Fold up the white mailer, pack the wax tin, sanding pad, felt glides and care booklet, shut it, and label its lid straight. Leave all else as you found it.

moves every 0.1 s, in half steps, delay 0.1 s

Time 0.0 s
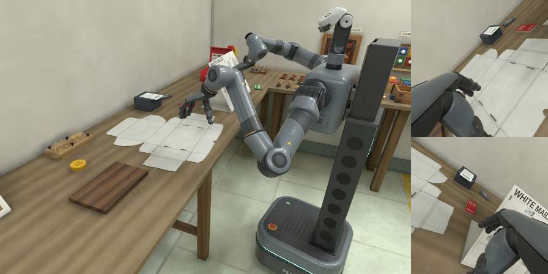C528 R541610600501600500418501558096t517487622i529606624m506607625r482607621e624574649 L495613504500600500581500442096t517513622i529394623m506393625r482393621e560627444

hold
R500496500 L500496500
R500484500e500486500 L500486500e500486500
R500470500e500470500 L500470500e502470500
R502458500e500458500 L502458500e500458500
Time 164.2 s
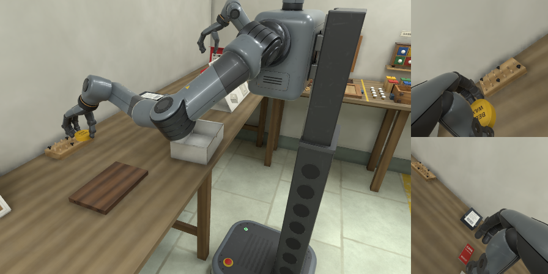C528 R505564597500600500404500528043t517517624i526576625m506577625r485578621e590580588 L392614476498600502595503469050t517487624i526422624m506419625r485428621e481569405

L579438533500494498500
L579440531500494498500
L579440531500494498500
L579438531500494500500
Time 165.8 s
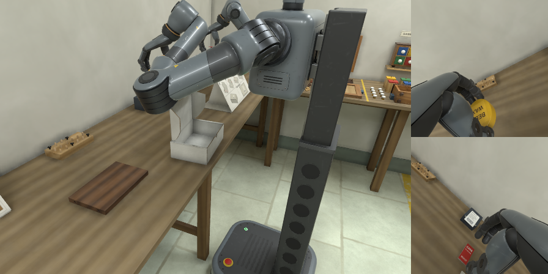C528 R505564597500600500404500528043t517517624i526576625m506577625r485578621e591580588 L457564501497600502599503486050t517487624i526422624m506419625r485428621e469556415

hold
hold
hold
hold
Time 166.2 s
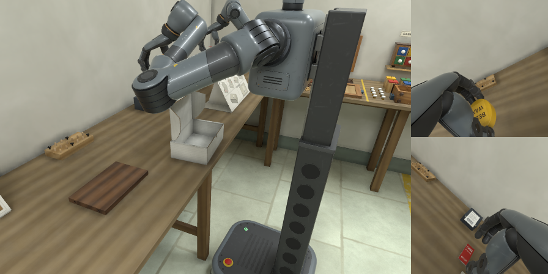C528 R505564597500600500404500528043t517517624i526576625m506577625r485578621e590580588 L456564501498600502599502486050t517487624i526422625m506420625r485428621e469555415

R502498500
L500500500
hold
hold
B499500499
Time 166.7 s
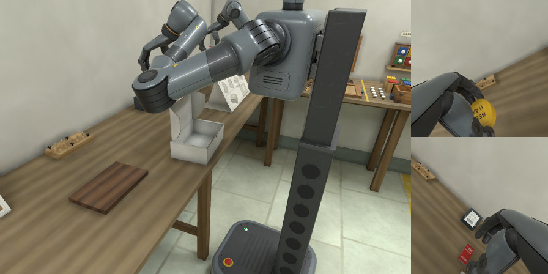C528 R505564597500600500404500528043t517517624i526576625m506577625r485578621e590580588 L456564501498600502599502486050t518487624i526422625m506420625r485428621e469555415

B492500495
L502498500 B478500487
B463501478
R515494494 L514492496 B452501470
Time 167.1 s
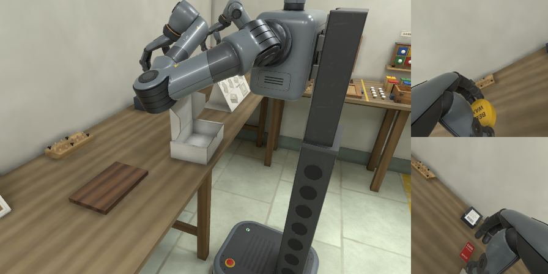C528 R509565597501600499404501529043t517517624i526576625m506577625r485578621e596580586 L459565502499600502599501485050t518487624i526422625m506420625r485428621e472555415

B445502467
B443502467
B446502469
B454501475
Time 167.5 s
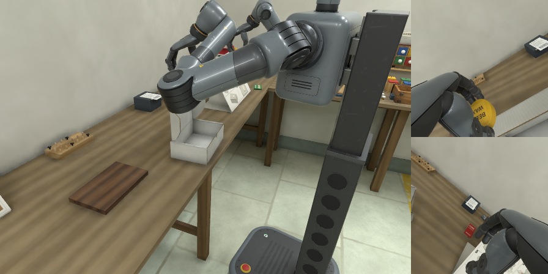C528 R544564590500600500408500539043t517517624i526576625m506577625r485578621e626580571 L484564501498600502597502475050t518487624i526422625m506420625r485428621e486555414

B466501482
L494502501 B481500490
hold
hold
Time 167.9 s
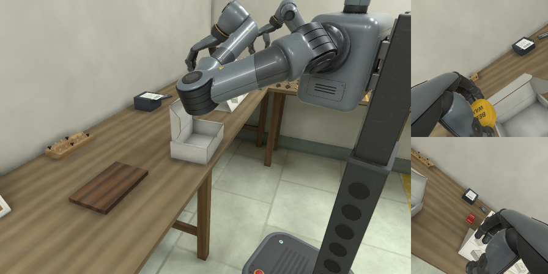C528 R564563583499600500410499544043t517517624i526576625m506577625r485578621e646580560 L499563498498600503595503469050t518487624i526422625m506420625r485428621e496555412

hold
R498500501
hold
hold
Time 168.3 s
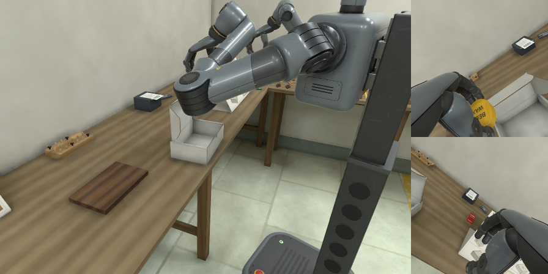C528 R562564585500600499410500544043t517517624i526576625m506577625r485578621e645580561 L497564499499600502595502469050t518487624i526422625m506420625r485428621e495555412

hold
hold
hold
hold
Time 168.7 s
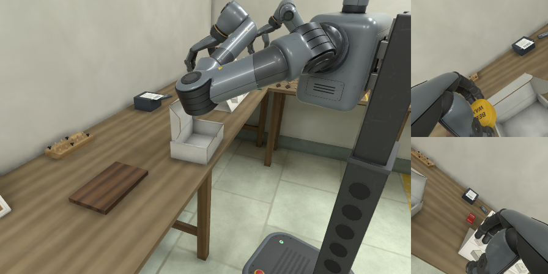C528 R563564584500600500410500544043t517517624i526576625m506577625r485578621e645580561 L498564499499600502595502469050t518487624i526422625m506420625r485428621e495555412

L516538491500502500500e515528486
L527580484500504500500e545586481
L525598485e552590471
L516598489501502502500e539550460
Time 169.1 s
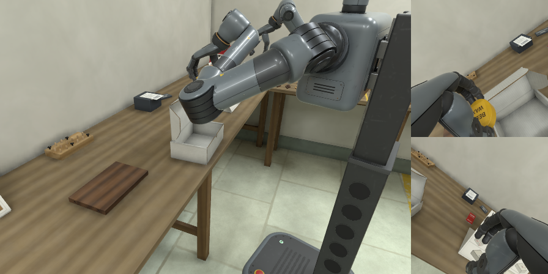C528 R563564584500600500410500544043t517517624i526576625m506577625r485578621e645580561 L501572498499600502595502468050t518487624i526422625m506420625r485428621e500564410

L507600496e528524457
L502602499t500483498i500508499e523518465
L498600501e523514471
L494598502e520514476
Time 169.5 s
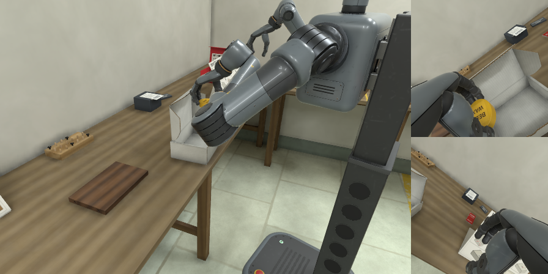C528 R563564584500600500410500544043t517517624i526576625m506577625r485578621e645580561 L503594496498600502594503467050t517487624i526422625m506420625r485428621e507572402

L481594505e517512485
L468588511e511510493
L461582515
L460580513
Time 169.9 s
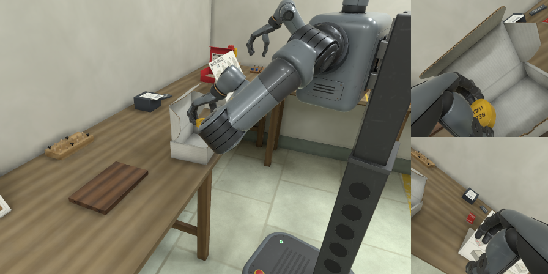C528 R563564584500600500410500544043t517517624i526576625m506577625r485578621e645580561 L499615498498600502594502467050t517487624i526422625m506419625r485428621e511575398

L472580510
L481578507
L490574503e508514508
L494568502
